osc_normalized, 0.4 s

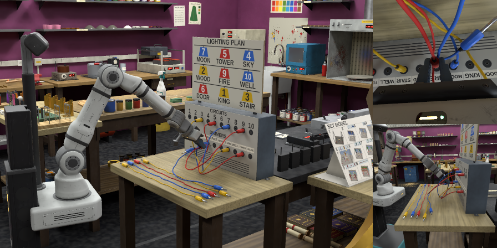R 706 23 972, 69 18 -70, -25 97 1, 17. Base. Camera -300 -2013 1587, 40 89 -22, 91 -41 0

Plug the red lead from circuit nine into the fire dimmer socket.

[0.011, 0.001, -0.001, -0.006, 0.000, -0.010, 1.00, 0.000, 0.000, 0.000]
